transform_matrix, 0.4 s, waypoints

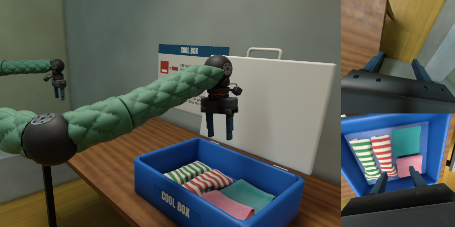R 626 -950 242, -1 -14 -99, -7 -99 14, 59. L 731 298 147, 0 1 -100, 7 100 1, 79. Camera -75 -1317 525, 74 61 -27, 64 -77 3
right matrix: 0.998 -0.068 -0.010 0.626 -0.068 -0.988 -0.138 -0.950 0.000 0.138 -0.990 0.242; gripper: 0.059
left matrix: -0.997 0.074 0.002 0.731 0.074 0.997 0.006 0.298 -0.002 0.006 -1.000 0.147; gripper: 0.079

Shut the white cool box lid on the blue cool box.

right matrix: 0.998 0.026 0.057 0.626 0.035 -0.986 -0.166 -0.951 0.052 0.167 -0.985 0.260
left matrix: -0.997 0.073 0.003 0.730 0.073 0.997 0.005 0.298 -0.002 0.005 -1.000 0.147
